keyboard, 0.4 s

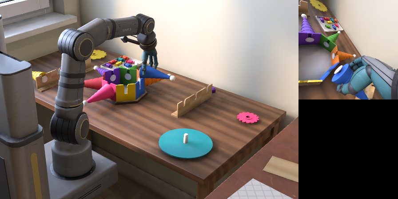R 2 721 1603, -10 97 -21, 45 23 86, 41, tips 13 11 105, 18 66 105, 3 63 105. Base. Camera 844, 0 46 89, 100 -1 0

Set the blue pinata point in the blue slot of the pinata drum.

> a1 f3 x15
